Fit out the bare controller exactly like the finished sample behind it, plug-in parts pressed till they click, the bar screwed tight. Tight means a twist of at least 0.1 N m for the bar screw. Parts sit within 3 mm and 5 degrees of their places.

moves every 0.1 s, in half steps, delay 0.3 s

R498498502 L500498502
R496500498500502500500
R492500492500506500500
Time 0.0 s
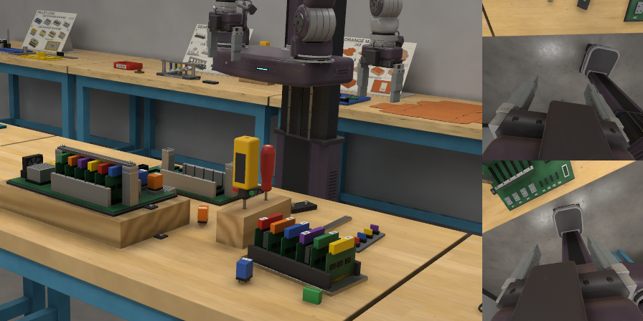C514 R490557785500600500433500574094e492456839 L593572715500600501432499573094e572463758

R484516482500514500500 L498498502
R474540470500522500500
R466562460498528500500
R464576456498530500500
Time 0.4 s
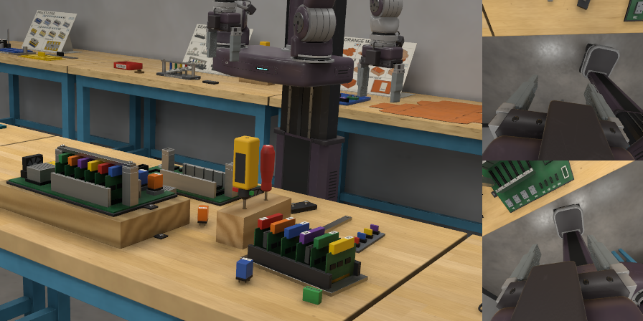C514 R489558784500600500436500577094e491457838 L593572715500600501432499573094e572463758

R462580456498530500500
R462582456498530500500
R464582456498532502500
R464582456498532502500
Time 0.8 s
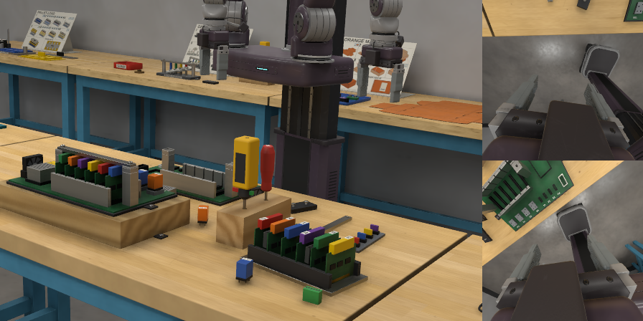C514 R483570776500600501450499587094e488464825 L593572715500600500432500573094e572463758

R462580456498532500500
R462578454496532500500
R464574456496530502500
R466566458498528502500
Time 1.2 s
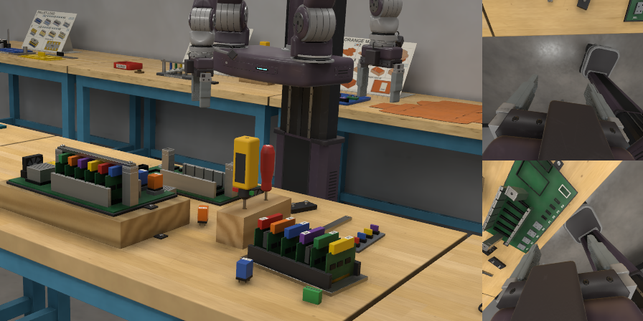C514 R474590765500600501475499597094e483477810 L592572715500600500432500573094e572463758

R472548466498524502500
R480532476496518500500
R488514488496510500500
R496504498
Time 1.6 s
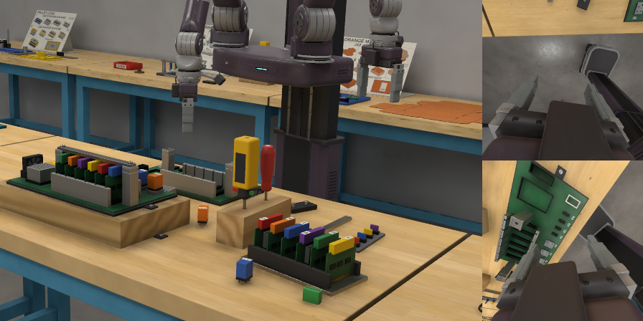C514 R467604756500600501494499600094e477493799 L592572715500600500432500573094e572463758

hold
hold
hold
hold
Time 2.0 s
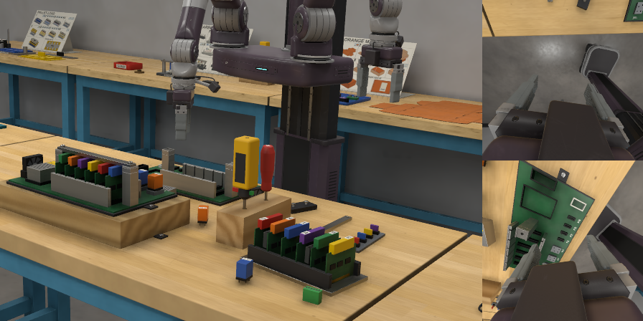C514 R464608752500600500503500600094e475499797 L592572715500600501432499573094e572463758

hold
R500496504
R500496506
hold
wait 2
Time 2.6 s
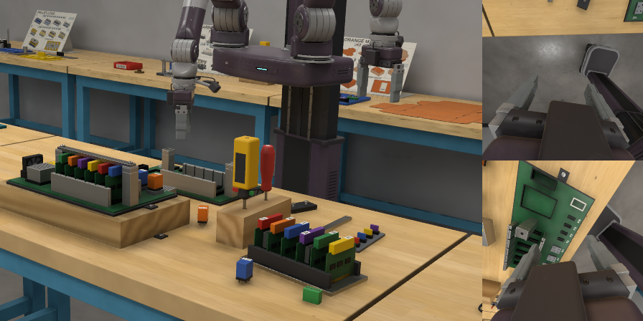C514 R464608752500600500503500600094e475498797 L592572715500600501432499573094e572463758

B501502499
R500498502 B502508495
B504516489
B507523483
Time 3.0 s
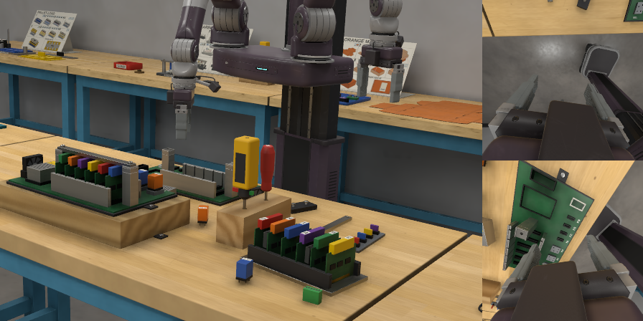C514 R464608753500600500503500600094e475498797 L592572715500600501432499573094e572463758

B509530479
B511537474
B513544469
B515549466
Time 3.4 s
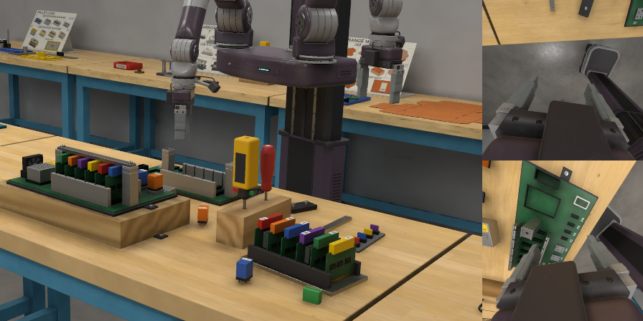C514 R464608749500600500507500600094e477498793 L591571706500600500435500576094e573463751

B516554463
B518557461
B519560458
B519561457
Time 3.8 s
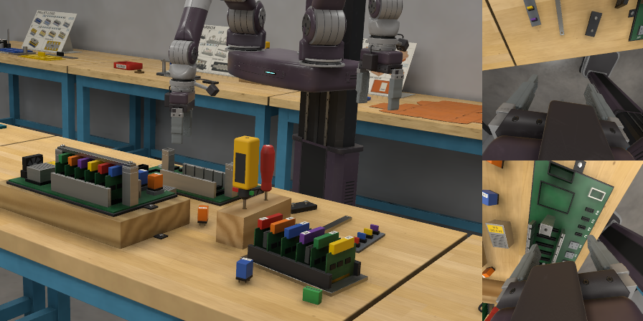C514 R464608737500600500516500599094e481498781 L586572682500600500443500582094e572463731

B519562457
B519561457
B519560457
B518558459
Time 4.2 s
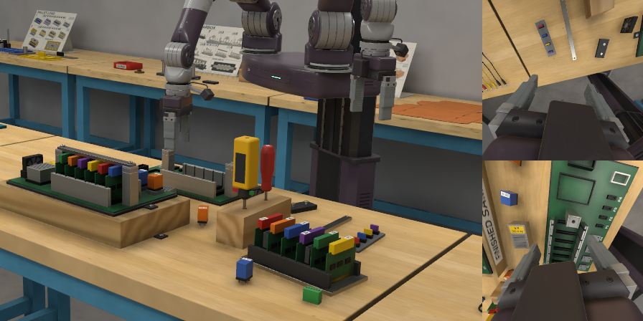C514 R463608721500600500528500596094e484498763 L577572651500600501453499588094e569463702

B517556462
B516551465
B514546468
B512540472
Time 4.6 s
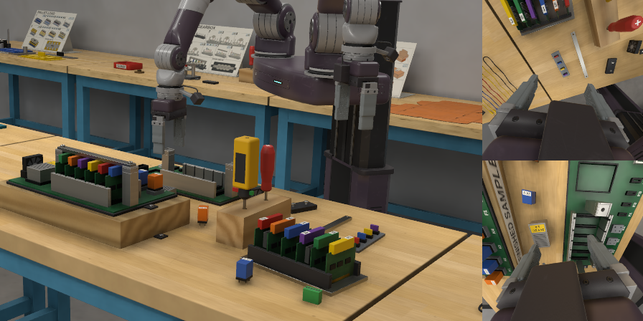C514 R459608706500600500540500591094e486498745 L563572623500600501465499594094e562463674

B510534476
B508526481
B506519487
B503511492
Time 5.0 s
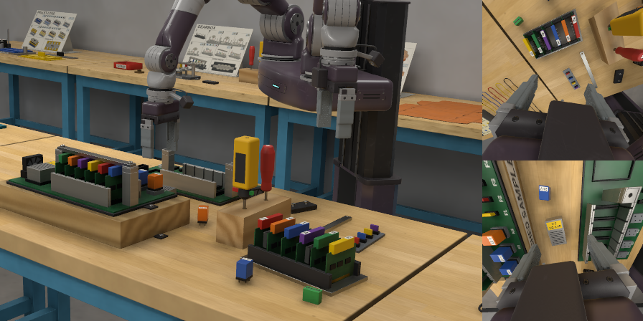C514 R454608696500600500549500587094e485498731 L551572603500600501474499597094e554463653

hold
hold
hold
hold
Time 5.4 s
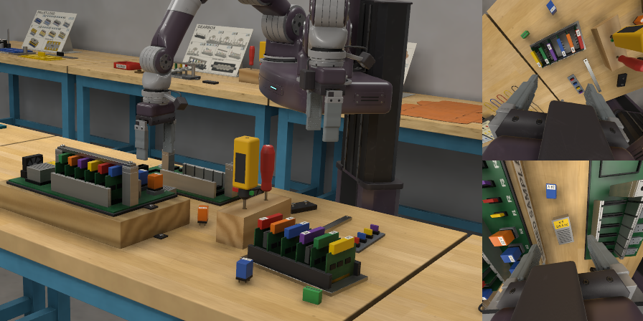C514 R453608692500600500552500586094e484498725 L545572596500600501477499597094e550463644

hold
hold
hold
hold
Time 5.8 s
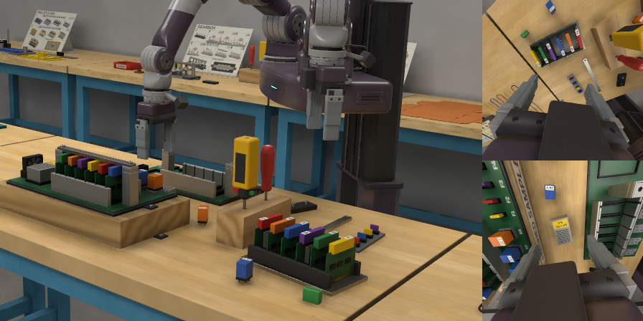C514 R453608693500600500552500586094e484498725 L546571596500600501477499597094e549463644

R504506504500498500476
R506518502500494500500
R508536500500494500500
R508550500500494500500
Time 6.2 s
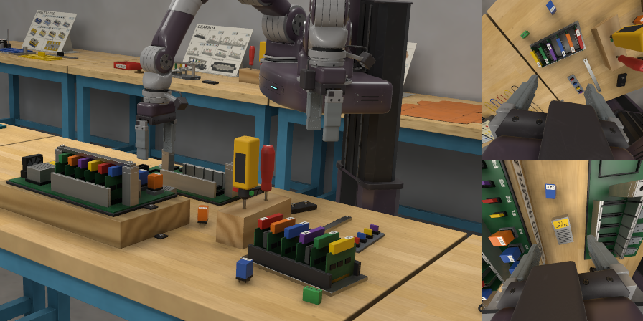C514 R453608692500600500552500586094e484498725 L546572596500600501477499597094e549463644

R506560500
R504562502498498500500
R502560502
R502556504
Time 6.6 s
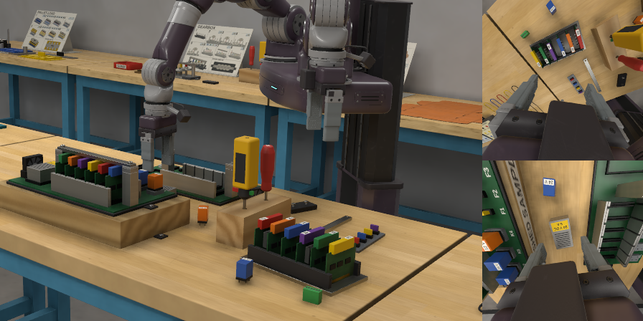C514 R454617692501600500548499588070e483504723 L546572596500600501477499597094e549463644

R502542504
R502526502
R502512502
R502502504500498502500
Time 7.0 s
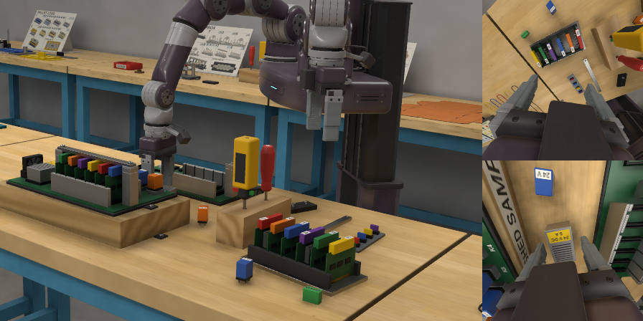C514 R454630692501600500547499588070e482515721 L546572596500600501477500597094e549463644

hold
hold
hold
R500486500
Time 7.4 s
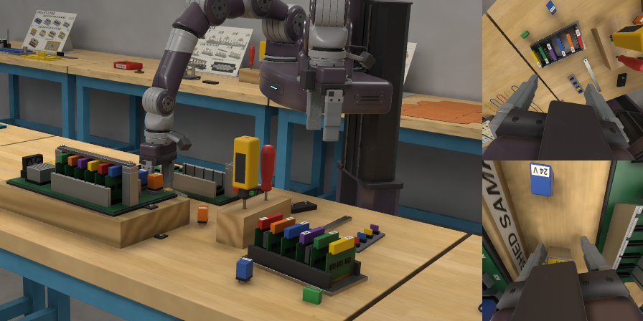C514 R454633692500600500546500589070e481518721 L546572596500600501477499597094e550463644

R500470500
R502446502
R502430504
R502440502
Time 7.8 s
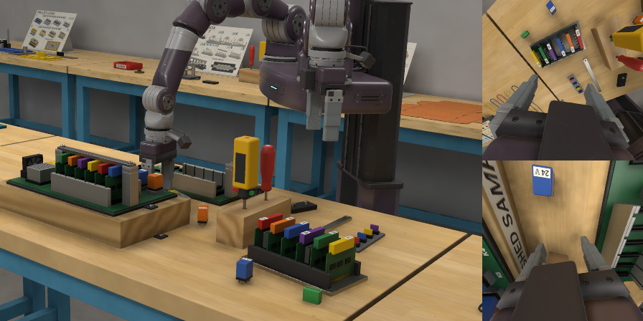C514 R454631692500600500546500589070e482517721 L546572596500600501477499597094e549463644

R502460502
R500480502
R500492502
hold
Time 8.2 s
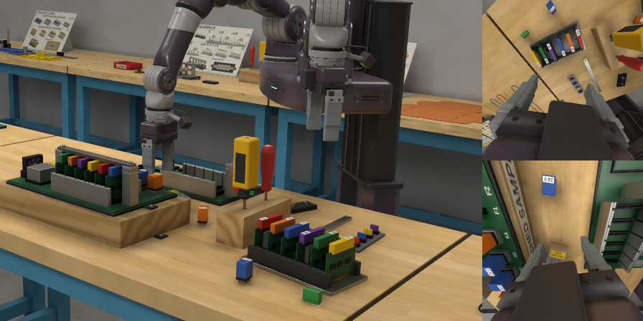C514 R454619692500600500546500589070e483507723 L546572596500600501477499597094e549463644

hold
R508492496500506500489
R514486488500512500500
R526488472500520500500
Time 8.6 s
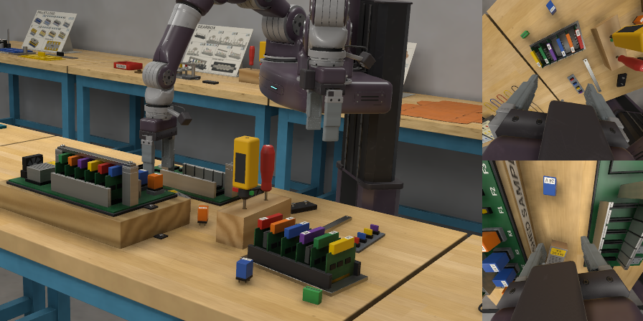C514 R454617692500600500546500589070e484505723 L546572596500600501477499597094e549463644

R536496458500530500500
R542502454500536500500
R542506456498534500500
R532506466498526500500
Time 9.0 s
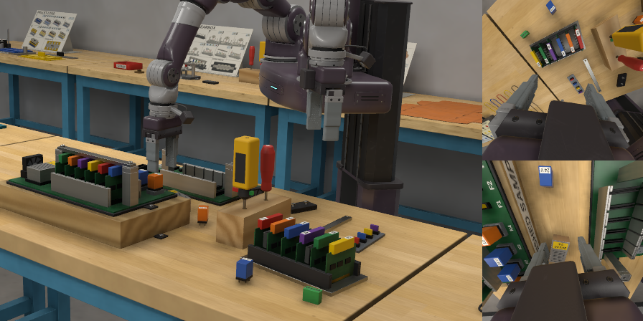C514 R458615687500600500557500582059e486504721 L546572596500600501477500597094e550463644

R520504478498516498500
R510502492498508498500
hold
hold
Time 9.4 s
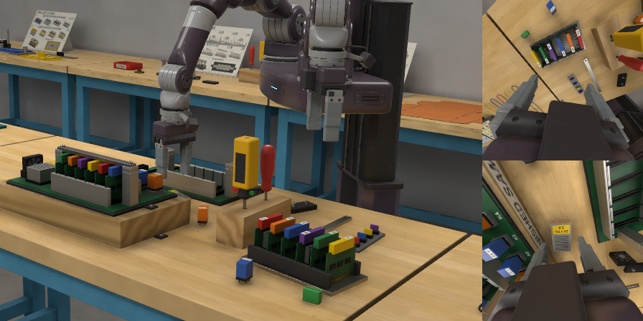C514 R465617679500600500573500569059e491507716 L546572596500600501477499597094e549463644

hold
R500502500500506502500
R500510498500512502500
R500528498500514500500
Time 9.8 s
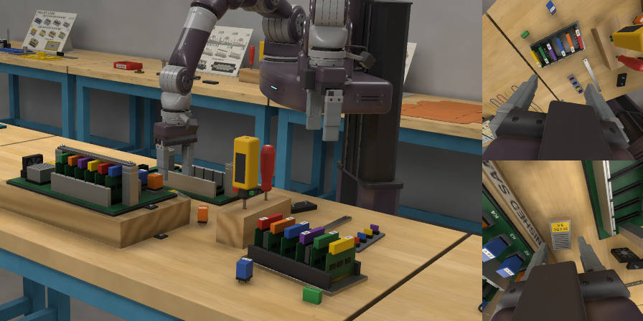C514 R466617677501600500575500566059e492508715 L546572596500600501477499597094e549463644

R500544500500512500500
R500550500500508500500
R500550502
R502538502
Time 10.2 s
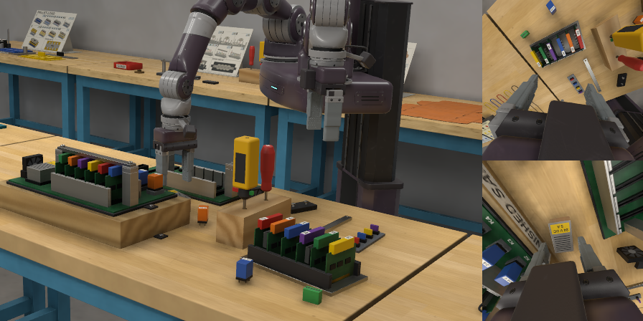C514 R466622677500600500580500560059e491511714 L546572596500600501477499597094e549463644

R502524502
R502510502
hold
hold
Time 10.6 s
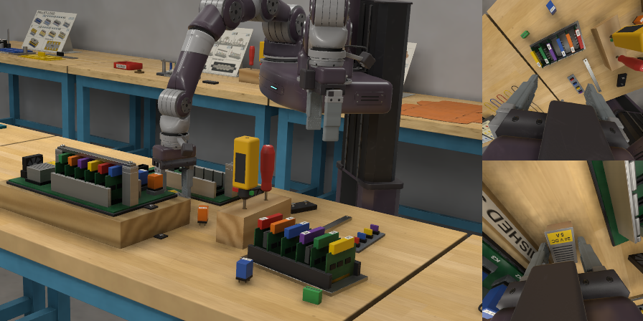C514 R466631676500600500582499558059e490520713 L546572596500600501477499597094e549463644

hold
R500498502500500500460
R500498502500500500460
R502498504500500500460
R502498502500500500490
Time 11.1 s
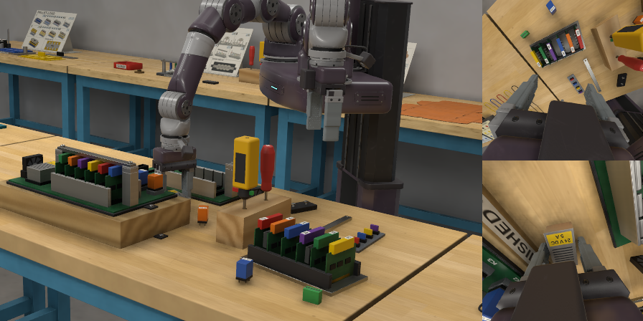C514 R466632676500600500582500558059e490521713 L546572596500600501477499597094e549463644

R502498502500500500490
R502498502500500500490
hold
hold
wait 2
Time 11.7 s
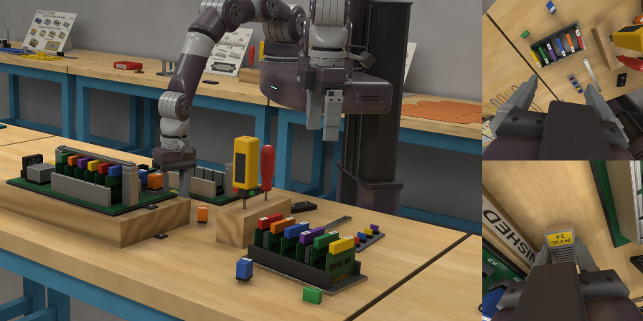C514 R466632676500600500582500558047e490521713 L546572596500600501477499597094e549463644

R502484502
R500466504
R496442514498506500500
R492426526500514500500
R486422546500526500500
R480430566500536500500
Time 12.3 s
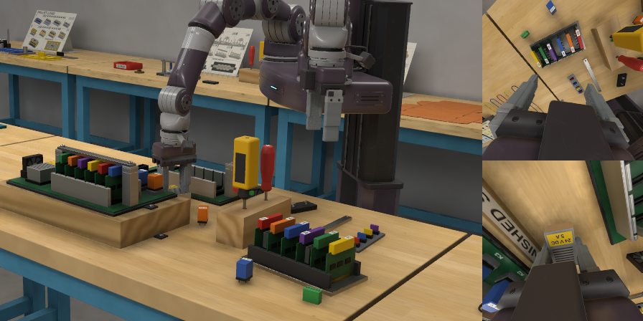C514 R465628677500600500582500557047e491518713 L546572596500600501477499597094e549463644

R476442578502542500500
R474452582502544500500
R472460582502544500500
R472466584502546498500
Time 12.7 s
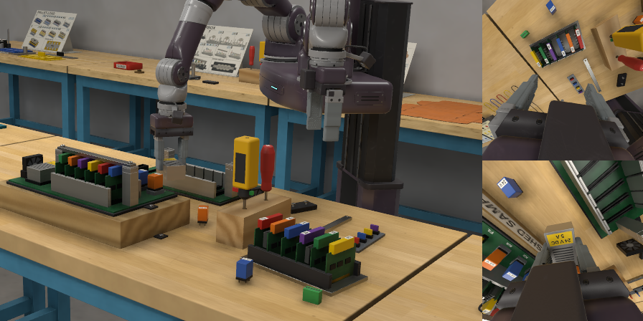C514 R462613688500600499592501538047e489502720 L546572596500600501477499597094e549463644

R472470586502548500500
R472476588500548500500
R474482590500548500500
R472488588502548500500
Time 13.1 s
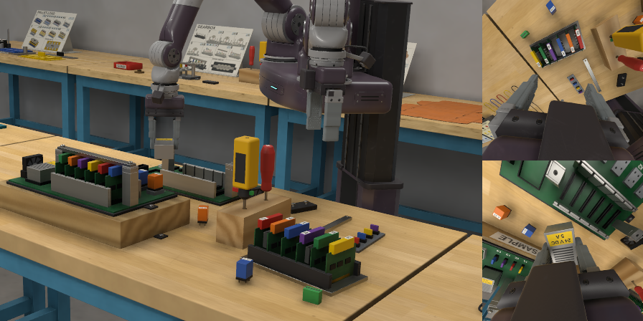C514 R456605705500600499600500505047e485491731 L546572596500600501477499597094e549463644

R472496588502548500500
R472506586502548500500
R476520576502542500500
R480532564502536500500
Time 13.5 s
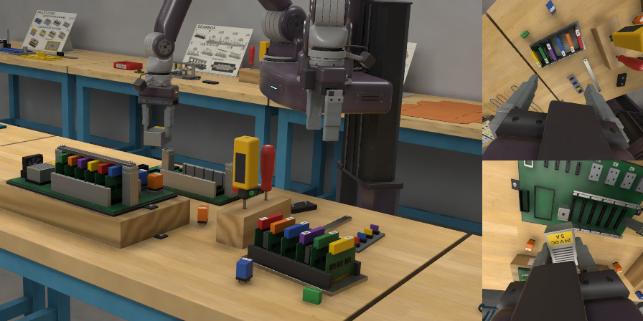C514 R450602724500600499595499470047e481486742 L546572596500600501477499597094e550463644

R488534542500522502500
R496530520500510502500
R500516508
hold
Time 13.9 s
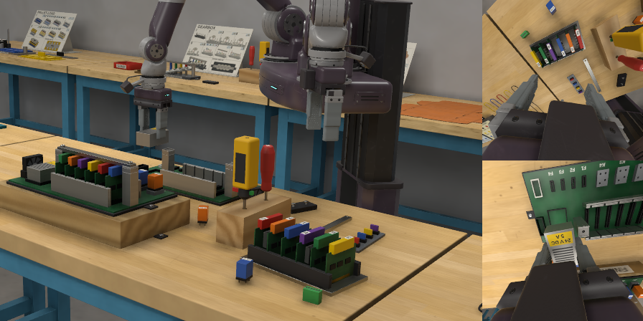C514 R445606737501600500584499445047e475488751 L546572596500600501477499597094e549463644

hold
hold
R500508504
R500520504
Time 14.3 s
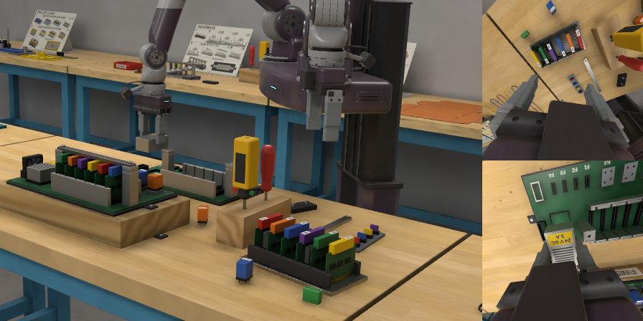C514 R445611740500600500581500442047e473491752 L546572596500600501477499597094e550463644

R502534504
R504546504502500500500
R502552504
R502550504
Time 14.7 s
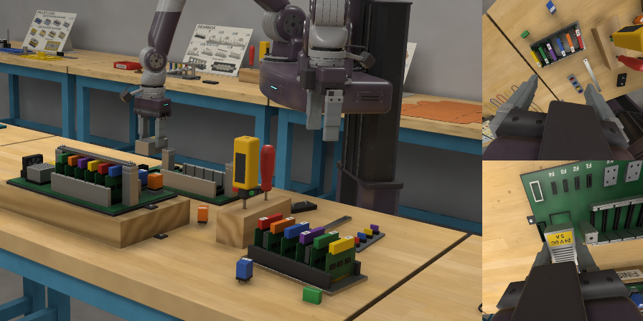C514 R445614740500600500581500442047e472493751 L546572596500600501477499597094e549463644

R504538504
R502524502
R502514502
R502510502
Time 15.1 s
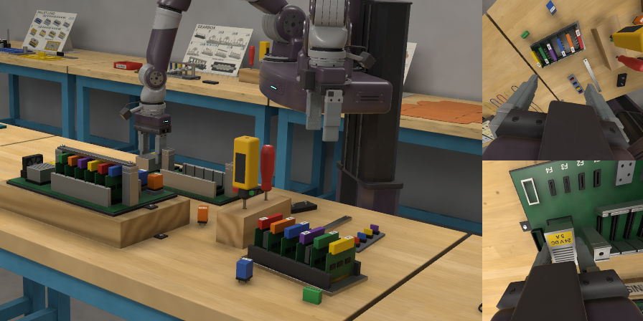C514 R445624740501600501581500442047e469503750 L546572596500600501477499597094e550463644

R500508502
R500512500500500498500
R500516500
R500518500
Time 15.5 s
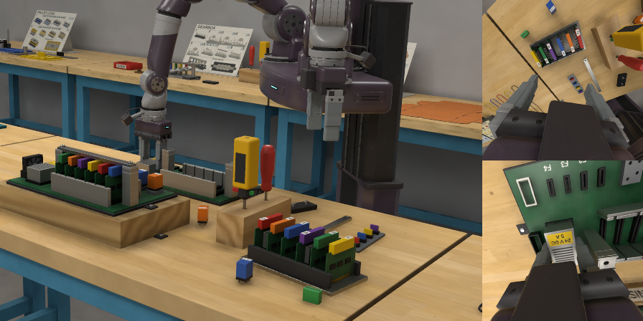C514 R445628741500600501581501442047e468506749 L546572596500600501477499597094e550463644

R500518500
R498514498
hold
hold
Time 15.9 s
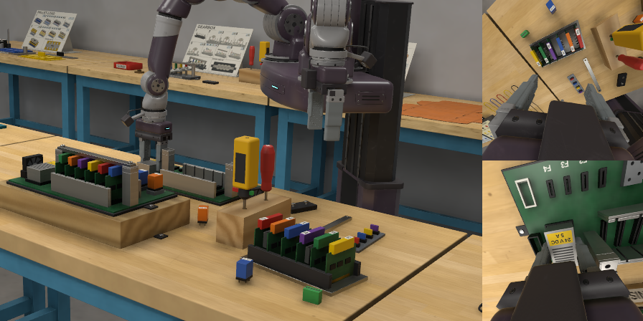C514 R445630741500600500581500441048e467507749 L546571597500600500477500597094e549463644

R498506498500500498510
R498502498500500498507
R498500498
hold
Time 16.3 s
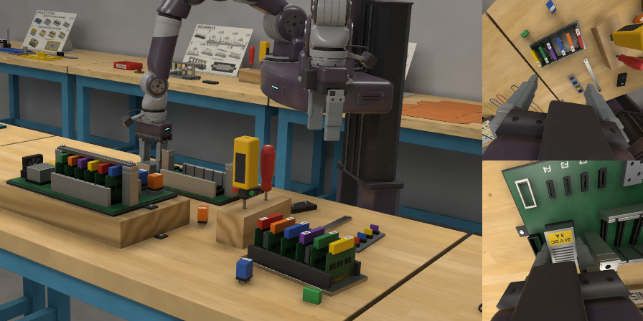C514 R445630741500600501581500441047e467507749 L546572596500600500477500597094e549463644

hold
R504496504
hold
hold
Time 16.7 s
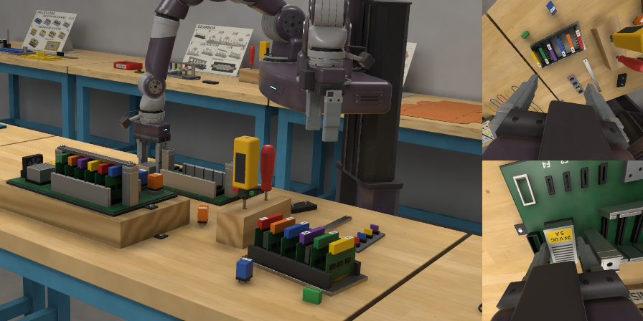C514 R445630740501600501581500441054e467508749 L545572596500600501477499597094e549463644

hold
L502494512
L506490528
L508494552
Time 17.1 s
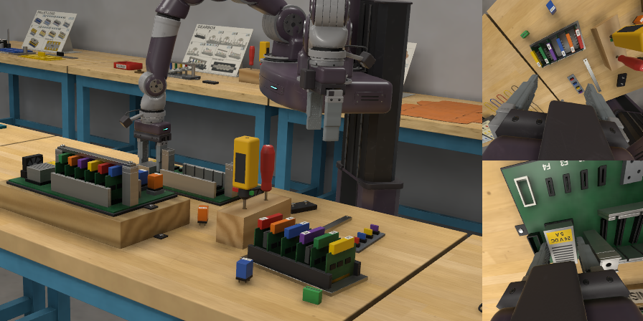C514 R445630740501600501581500441054e467507749 L546572596500600501477499597094e550463644

L510502570
L508506560
R500496502 L506506540500500500500
R500484500 L504504520
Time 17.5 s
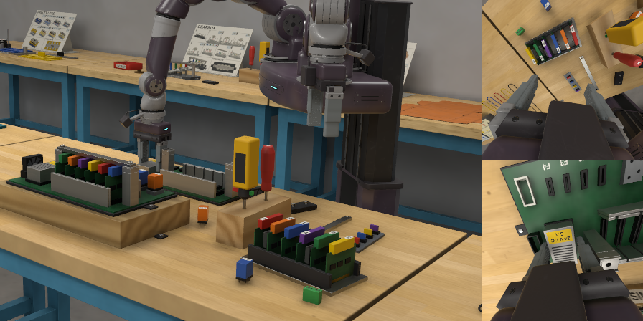C514 R445630740501600501581500441054e467507749 L546571604500600500477500597094e550461648

R502464500
R504436502
R502412500500496500500
R508412490500476500500 L504498504
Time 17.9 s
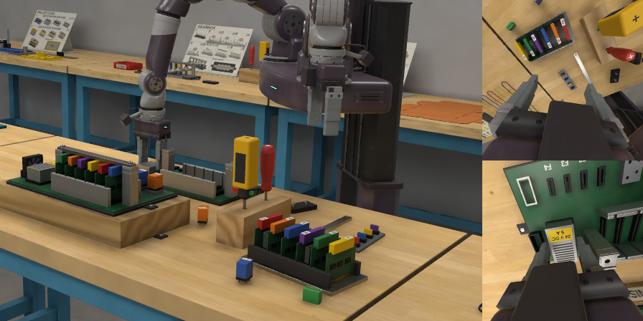C514 R445628740501600501581500441054e468506749 L547572611500600500477500597094e551459653

R514426476500454500500
R518448464500436500500
R522470456500426498500
R522484454500422498500
